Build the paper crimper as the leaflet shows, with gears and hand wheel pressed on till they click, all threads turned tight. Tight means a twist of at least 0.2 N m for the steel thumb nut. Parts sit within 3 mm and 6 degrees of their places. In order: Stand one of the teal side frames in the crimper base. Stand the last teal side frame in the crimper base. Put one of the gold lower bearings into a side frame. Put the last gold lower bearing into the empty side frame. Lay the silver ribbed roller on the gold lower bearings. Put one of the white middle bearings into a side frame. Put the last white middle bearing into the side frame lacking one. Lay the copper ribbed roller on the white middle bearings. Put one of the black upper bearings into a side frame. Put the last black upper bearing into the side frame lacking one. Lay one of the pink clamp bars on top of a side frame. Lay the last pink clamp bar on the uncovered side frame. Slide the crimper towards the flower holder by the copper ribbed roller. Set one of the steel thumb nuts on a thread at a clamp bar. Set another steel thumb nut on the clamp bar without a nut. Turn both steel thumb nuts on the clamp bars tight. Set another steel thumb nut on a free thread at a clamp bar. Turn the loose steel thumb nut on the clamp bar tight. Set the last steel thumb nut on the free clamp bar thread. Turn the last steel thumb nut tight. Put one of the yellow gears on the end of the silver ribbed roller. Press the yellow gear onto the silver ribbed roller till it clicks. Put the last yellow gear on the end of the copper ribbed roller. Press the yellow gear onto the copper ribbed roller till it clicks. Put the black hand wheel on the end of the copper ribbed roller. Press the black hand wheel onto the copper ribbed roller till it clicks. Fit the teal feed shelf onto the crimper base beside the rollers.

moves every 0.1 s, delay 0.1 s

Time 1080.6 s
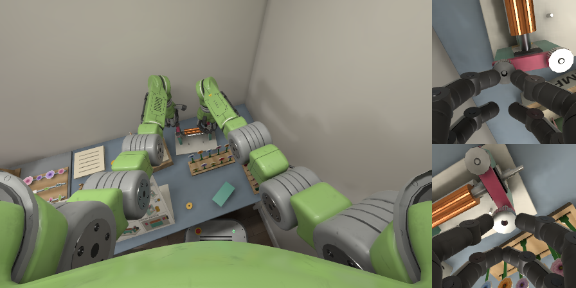C562 R488689370497600494596502471018t518484646i518518646m482504645r482493645e521607305 L442693383500600501473501404008t519513646i518489645m482488646r482513646e446617307 E500562

Ri502486495 L507501505500560500500i500497502
Ri502486495 L509501503500560500500
Ri502486495 L510501501500560501500i500496502
Ri502486495 L510501499500560501500i500495503
Ri502486495 L510501497500560501500e505491505
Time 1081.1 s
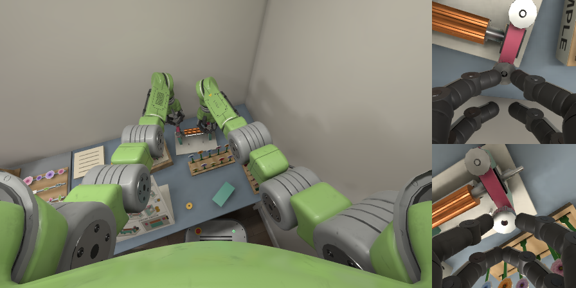C562 R488689370497600494596502471018t518484646i518518646m482504645r482493645e521607305 L445693386500600501405500469008t519513646i518489645m482488646r482513646e447613310 E500562

Ri502486495 L510502495500560500500i500495503
Ri502486495 L510502492500560500500i500494502
Ri502486495 L509502490500560501500i500494502
Ri502486495 L507503489500560501500
Ri502486495 L505502489500560500500i500493503
